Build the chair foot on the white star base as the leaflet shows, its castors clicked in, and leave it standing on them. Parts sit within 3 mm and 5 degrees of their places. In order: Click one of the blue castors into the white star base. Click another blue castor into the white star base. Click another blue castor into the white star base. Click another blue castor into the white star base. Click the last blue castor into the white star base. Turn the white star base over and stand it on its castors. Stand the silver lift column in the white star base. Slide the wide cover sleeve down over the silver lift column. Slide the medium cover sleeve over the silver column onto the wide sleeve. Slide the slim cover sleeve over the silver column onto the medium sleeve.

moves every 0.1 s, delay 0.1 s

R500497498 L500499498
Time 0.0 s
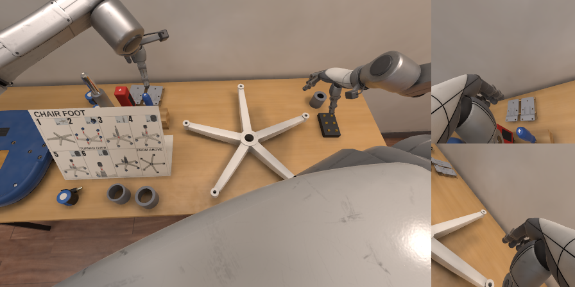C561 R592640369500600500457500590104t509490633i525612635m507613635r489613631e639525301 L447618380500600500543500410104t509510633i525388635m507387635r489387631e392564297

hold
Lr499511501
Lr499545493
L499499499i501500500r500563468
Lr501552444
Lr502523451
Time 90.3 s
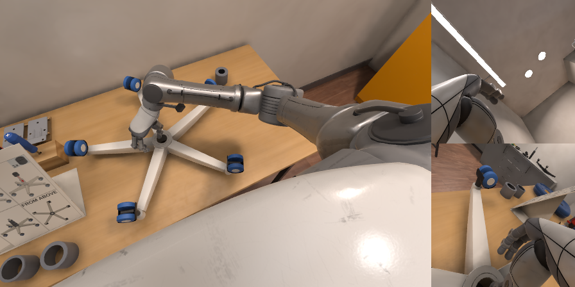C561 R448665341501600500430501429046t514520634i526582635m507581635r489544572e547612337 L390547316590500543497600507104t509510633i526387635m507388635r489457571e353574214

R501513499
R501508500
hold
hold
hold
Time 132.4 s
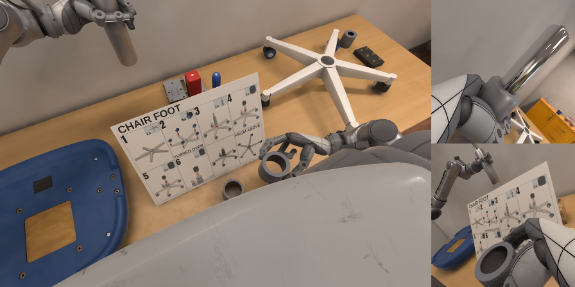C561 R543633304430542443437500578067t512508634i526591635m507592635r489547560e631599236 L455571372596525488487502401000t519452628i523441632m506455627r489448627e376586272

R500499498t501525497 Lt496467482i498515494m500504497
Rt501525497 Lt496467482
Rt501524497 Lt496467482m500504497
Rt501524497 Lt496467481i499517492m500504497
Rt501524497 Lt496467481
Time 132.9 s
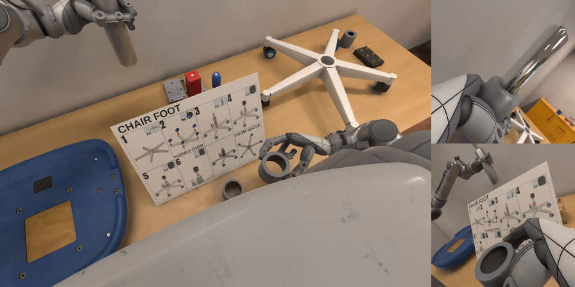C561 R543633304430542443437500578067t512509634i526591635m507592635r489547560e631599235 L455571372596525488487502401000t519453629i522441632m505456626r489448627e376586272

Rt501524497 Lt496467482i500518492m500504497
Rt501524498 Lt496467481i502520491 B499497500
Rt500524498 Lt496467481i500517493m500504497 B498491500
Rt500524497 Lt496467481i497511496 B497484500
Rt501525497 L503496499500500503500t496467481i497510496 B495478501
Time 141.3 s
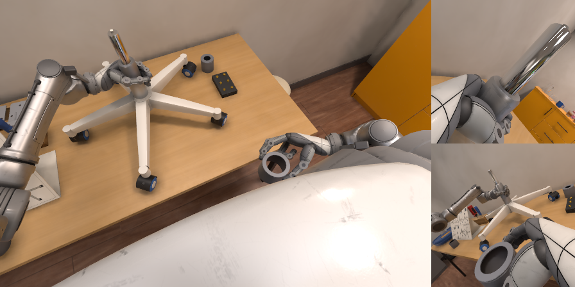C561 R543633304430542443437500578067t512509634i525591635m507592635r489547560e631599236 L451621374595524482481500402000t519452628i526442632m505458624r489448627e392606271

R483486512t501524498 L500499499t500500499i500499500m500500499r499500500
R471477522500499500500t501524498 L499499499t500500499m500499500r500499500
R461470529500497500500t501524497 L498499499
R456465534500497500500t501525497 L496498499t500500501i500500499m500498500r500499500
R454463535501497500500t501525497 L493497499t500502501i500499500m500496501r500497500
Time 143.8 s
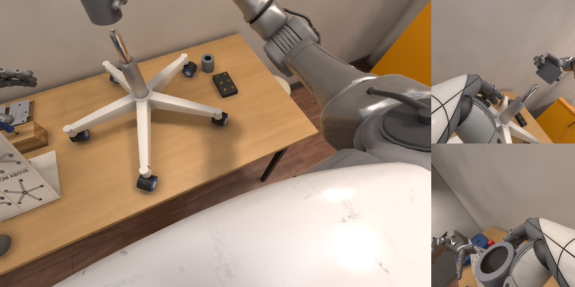C561 R440567377458542420411501547067t512509634i525591635m507593636r489547560e549583356 L389591326593536507509496400104t509510633i525388634m507388635r489387631e357581206

Rt500524497 L472502440499492504500
Rt500524497 L470505442499492504500
Rt500524497 L468510442498492504500
Rt500524497 L468513443498492504500
Rt500524497 L468516445499491504500
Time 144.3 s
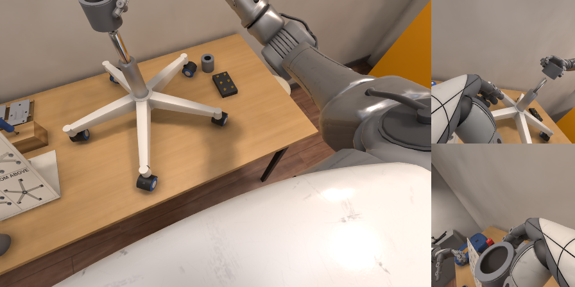C561 R439568377457542420412500547067t512509634i526591635m508593636r489547560e548583356 L372594297587544520525495403104t509510633i525388634m507388635r489387631e362571175

Rt500524497m499489498 L468519447499491505500
Rt500524497 L466523448499491505500e521501466
Rt500524497 L465527450498492505500e520505472
Rt500524498i499489500 L465532453498491504500e519510478
Rt500525498 L465536456499491504500e517513483
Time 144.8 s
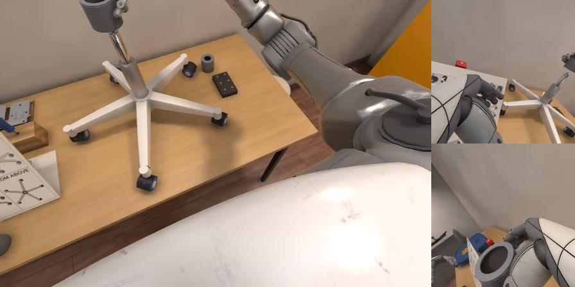C561 R439568377457542420412500547067t512509634i526591635m507592635r489547560e548583356 L354605272579552533540496409104t509510633i525388634m507388635r489387631e373572157

Rt500525498 L466539460499491505500e516517488
R502499499t500524497 L467543463499491505500e513520494
Rt500524497 L469548468498491505500
Rt501524497 L472552473498491505500
Rt501524497 L477555481498492505500
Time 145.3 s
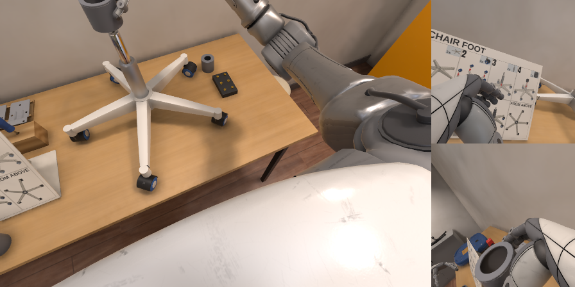C561 R439568377457543420412500547067t512509634i526591635m507593635r489547560e548583357 L336627254569558544555499416104t509510633i525388634m506388635r489387631e379582154

Rt501524497 L484557489499493504500
Rt501524497 L493551496
Rt501524497 L501540501e503521514
Rt501524497 L504523503499499501500
Rt501524497 L503509502
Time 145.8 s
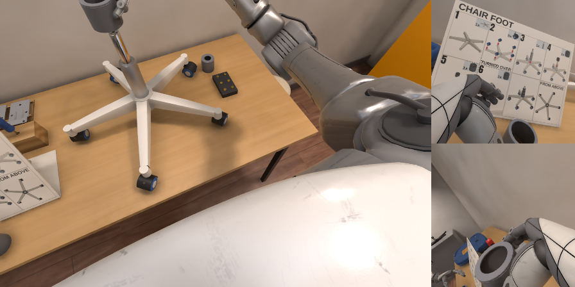C561 R439568377457543420412500547067t512509634i526591635m507593635r489547560e548583356 L331652251563561548561500421104t509510633i525388634m506388635r489387631e382595160

Rt501524497
Rt501524497
Rt501524497
Rt501524497
R502499500t501524497i498488499
R503499500t501524497 L503499500
Rt501524497
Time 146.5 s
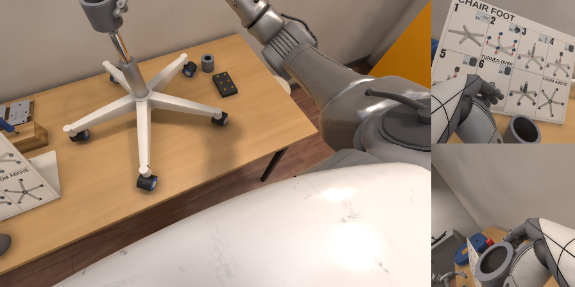C561 R439568377457543420412500547067t512509634i526591635m507593635r489547560e548583356 L331653251562561548561500421104t509510633i525388634m506388635r489387631e382595160

Rt501524497 L502498500
Rt501524497 L501498500
Rt501524497
R502502500t501524497 L503501501t501495501i500505501m500502500r500502500
R502514500t501524497 L510507507t501491501i500509501m500505500r500506500
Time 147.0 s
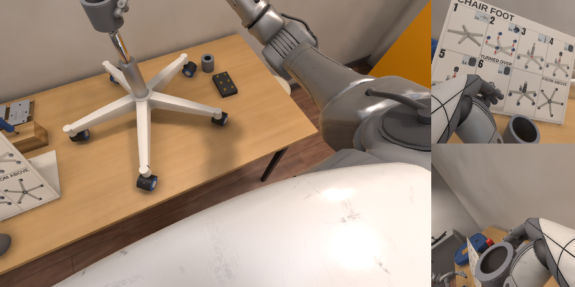C561 R439568377457543420412500547067t512509634i525591635m507593635r489547560e548583356 L331653252562561548561500421104t509510633i525388634m506388635r489387631e382595160

R502527500500500499500t501524497 L516513513t502489501i500511501m500508500r500509500
R502537500t501524497 L519516515t502490500i500511500m500510500r500510500
R502541500t501524497 L518515514t502490500i500510500m500511500r500510500
R502543499t501524497 L515512511t502490500i500510500m500511500r500510500
R502543499t500524497 L512508507t502489500i500510500m500511500r500510500
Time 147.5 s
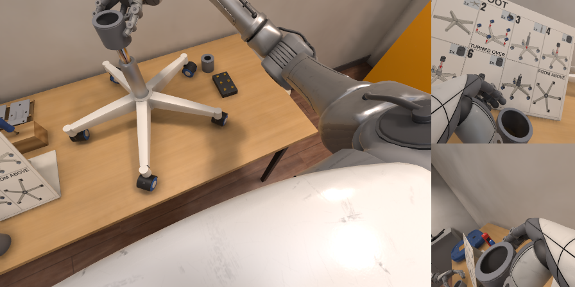C561 R439585378458543420412501547067t512509634i525591635m507593635r489547560e549592352 L339661258562561548561500421074t511493634i525406635m506402635r489401631e385600161

R501543499t500524497 L506504503t501496500i500505500m500510500r500511500
R501541499t500524497 Lt500502500i500499500m500505500r500505500
R501537499t500524497 L501500500t500501500i499500500m500500499r500505500
R501528499t500524497 Lt501490500i499505500m500501500r500504500
R502515499t500524497 Lt501482498i499510499m500504499
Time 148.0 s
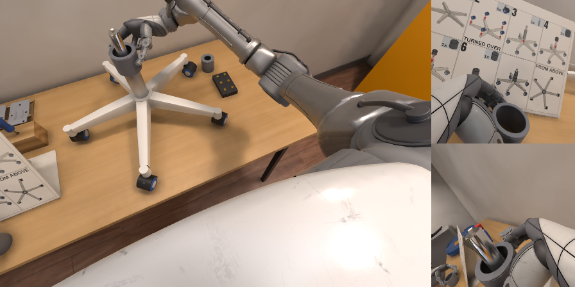C561 R439606378458543420412501547067t512509634i525591635m507593635r489547560e547600347 L341663259562561548561500421063t512490634i525410636m506411635r489413631e386601162

Rt500524497 Lt501477497i499513499m500506499
Rt500524497 Lt501479497m500507499
Rt500524497 Lt501479497i499515498m500509499r500502500
Rt500524497 Lt501479497
Rt500524497 Lt501479497
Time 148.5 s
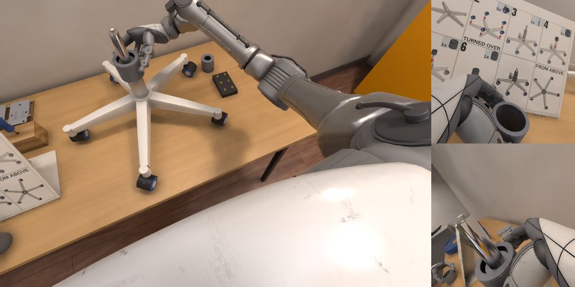C561 R440609378458543420412501547067t512509634i525591635m507593635r489547560e547600347 L341663259562561548561500421059t513486634i525411635m507412635r489416631e386601162

R501500500t500524497 Lt501478497i499514499
R501501500t500524497 Lt501477497m500507499
R501504499t500524497 Lt501477497
R501509499t500524497i500488499 Lt501478497
R501516499t500524497 Lt501478497
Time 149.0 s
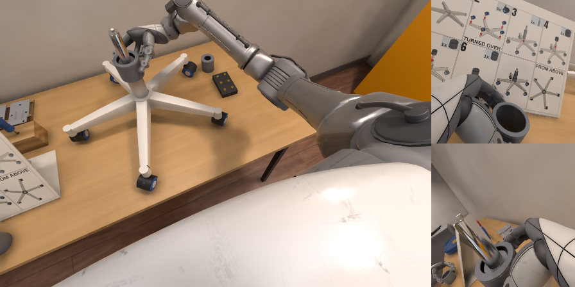C561 R440610378458543420412501547067t512509634i525591635m507593635r489547560e547601346 L341663260562561548561500421059t512487634i525411635m507412635r489417632e386601162

R501523499t500524497 Lt501478497
R501528499t500524497i499489499 Lt501477497
R501531499t500524497 Lt501477497
R502530500t500524497 Lt501478497
R502527499t500524498 Lt501478497
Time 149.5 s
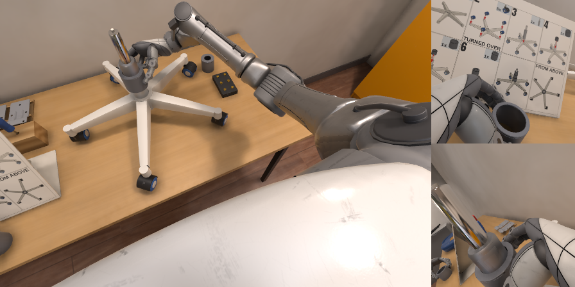C561 R439622378458543420412501547067t512509634i526591635m507593635r489547560e545604344 L341663260562561548561500421059t512487634i525411635m507412635r489417632e386601162

R502519499t500524498 Lt500477497
Rt500524498 Lt500477497
Rt500525497 Lt500477497
R501500500t500525497 Lt500478497
Rt500525497 Lt500478497
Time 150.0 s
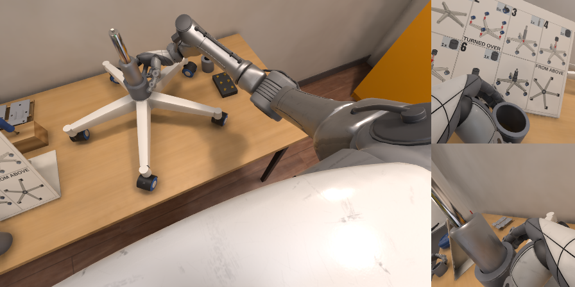C561 R439630378458543420412501547067t512509634i526591635m507592635r489547560e543606342 L341663260562561548561500421059t512487634i525411635m507412635r489417632e386601162

Rt500523498 Lt500478497
Rt500511500i499495500m500495500 L501490500t500477497
R501499499t500499500i499500500m500500501 L502476500t500477497
Ri500501500m500501500 L507463507500502501500t500478497e491477489
R502499499i500501500 L516455519500504500500t500478497e486473492
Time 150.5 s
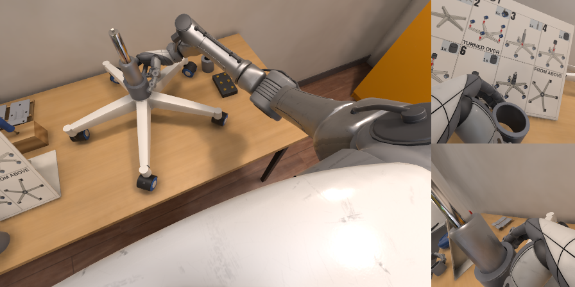C561 R439630378458543420412501547070t511507634i526592635m507593636r489547560e543606342 L341657260562562548561500421059t512487634i525411635m507412635r489417632e384596159

R502499500t500501500i500501500m500501499 L525452530500507500500t500478497e483473498
R502498501t500499500i500502500m500502500 L530453536500509500500t500477497e480475505
R502497502t499495500i500506500m500505500r500499501 L533455540501509500500t500477497e478477511
R503497503t499492500i500509500m500508500r500498505 L534457541501509500500t500478497
R506494508t499491500i500510500m499510500r500497507 L534459541500509500500t500478497
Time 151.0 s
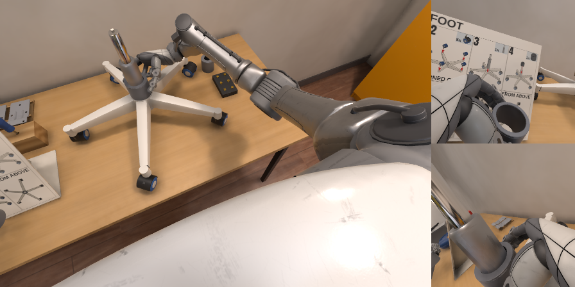C561 R440630378458543420412501547078t511504634i526597635m508598635r489546561e543605343 L355634276568562539550500414059t512487634i525411636m507412635r489417632e374582161

R510489516t499491500i500510500m499510500r500498507 L534459542500509499500t500478497
R516483527t499494500i499507500m500507500r500499505 L535460543501509499500t500478497
R521478536r500500504 L535461544501508500500t500478497
R530477540501507500500m500501500 L536461544501508500500t500478497
R539483537502517498500e539498505 L536461544500508500500t500478497
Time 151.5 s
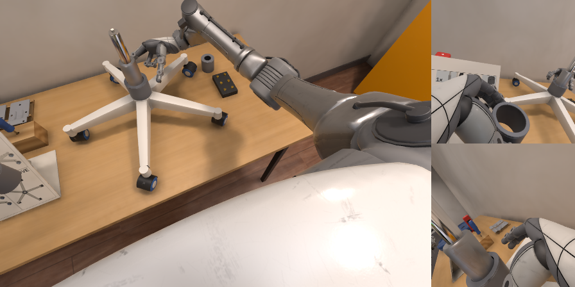C561 R447623391457543421412501548101t509493634i525609635m507609635r489544571e544596349 L373614298573562528536500407059t512487634i525411636m507412635r489417632e362574176

R548493533502524496500 L537462543500509500500t500478497
R550501529501528496500 L537462544501509500500t500478497
R549509527501529496500 L536464545501508500500t499478497
R548513526502529496500 L536464546501508500500t499478497
R547517525502529496500 L537464546501508500500t499478497
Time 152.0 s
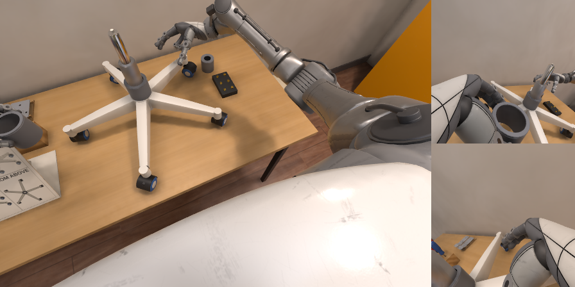C561 R469623409430549448442505581101t509493634i525609635m507610635r489544571e573604341 L391595320577562516521499402059t512487634i525411636m507412635r489417632e354574202

R547519524502529496500 L537465546501508500500t499478497
R546521524502529496500 L537466546501509500500t499478497
R544523523502529497500 L538466546500509500500t499478497
R541526523502529497500 L538467547500509500500t499478497
R538529523502529496500 L538468547501508500500t499478497
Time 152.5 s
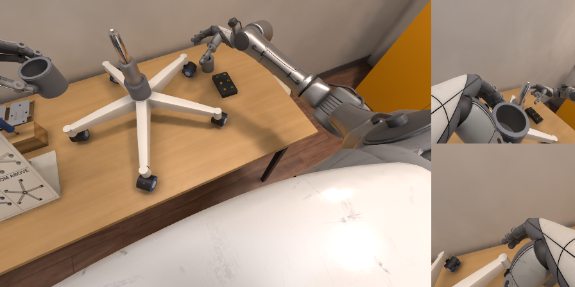C561 R492634423418556489490504599101t509493634i525609635m507610635r489544571e584615326 L411578343579562503504499400059t512487634i525411636m507412635r489417632e355574237

R535532523502529495500 L538470547501509500500t499478497
R530537522502529496500 L538472547501509500500t499478497
R520537518501523497500 L539475547501509500500t499478497
R507534512501514498500 L538480547501509500500t499478497
R500523507501507498500 L531492537501507500500t499478496
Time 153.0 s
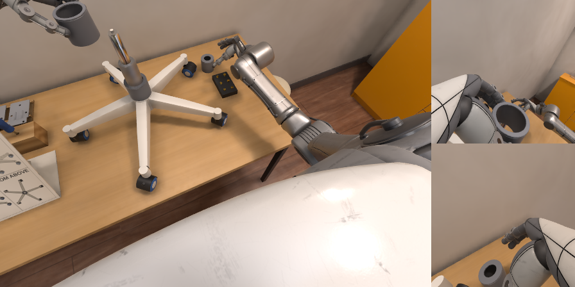C561 R508650436425561526534501594101t509493634i525609635m507610635r489544571e567628315 L431564368578561489487500401059t512487634i525411636m507412635r489417632e368567271

R498512502 L520508523t499478496
L509513509500500500500t499478497
L502508501t499478497
Lt499478497
Lt499478497
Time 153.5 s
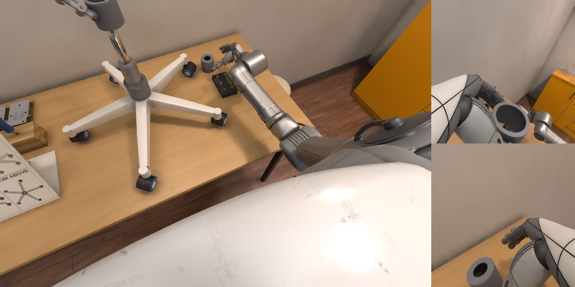C561 R508655437427562530537500593101t509493634i525609635m507610635r489544571e564629315 L439567376577562485482499402059t512487634i525411636m507412635r489417632e374568278

Lt499478497
Lt499478497
Lt499478497
R499498499 L499499498t499478497
Lt498478497
Lt498478497
Lt498478497
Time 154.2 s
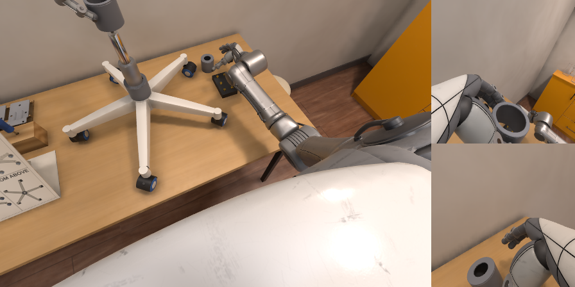C561 R507655437427562530538500593101t509493634i525609635m507610635r489544571e564629315 L438567376578561486482500402059t512487634i525411636m507412635r489417632e373568278

Lt498478497
R498500500t500502500i500497500m500498500 L500502498t498478497
R490507503t501505500i500494500m500495500 L498513498500500501500t498478497
R482514506t501508500i500492500m500492500 L496527499t498478497i500514499
R478516507t502510500i500491500m500490500 L496537500t498478497
R479515507500501500500t502510500i500490500m500489500 L497541500t498478497e504520495
